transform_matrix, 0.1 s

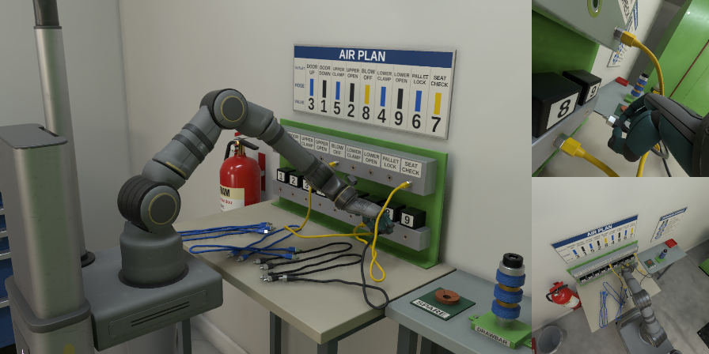R 583 -196 935, 40 -27 -88, -6 -96 27, 1, tips 15 29 89, 16 47 91, 5 38 52. Base. Camera -359 -955 1426, 58 76 -28, 80 -60 0
matrix: 0.916 -0.056 0.396 0.583 0.058 -0.961 -0.270 -0.196 0.396 0.270 -0.878 0.935; gripper: 0.001; thumb: 0.015 0.029 0.089; index: 0.016 0.047 0.091; middle: 0.005 0.038 0.052
base: 0.000 0.000 0.000

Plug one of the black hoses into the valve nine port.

matrix: 0.913 -0.068 0.402 0.596 0.059 -0.954 -0.295 -0.215 0.404 0.293 -0.867 0.913; gripper: 0.000; thumb: 0.019 0.053 0.074; index: 0.022 0.024 0.073
